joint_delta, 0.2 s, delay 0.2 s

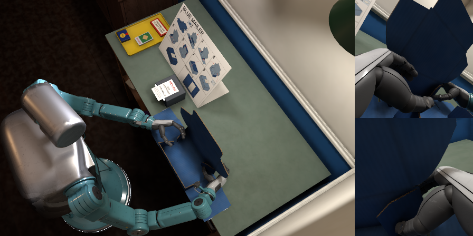R joints 31 24 15 87 66 -64 19, 618 -316 32, 26 81 -53, 96 -29 2, 65, tips 14 6 124, 21 86 125, 4 86 125. L joints 33 6 -45 96 30 -17 69, 524 -136 78, 4 -99 -12, -99 -3 -14, 51, tips 22 -14 125, 21 -81 125, 6 -80 125. Torso joints 202. Base. Camera 299 -521 1407, 20 33 -92, 87 -49 1

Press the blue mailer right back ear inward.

R523478499453519526472500t502501501i500500500 L499504495488505510499505t493504500i500500500m498499500 B500500500
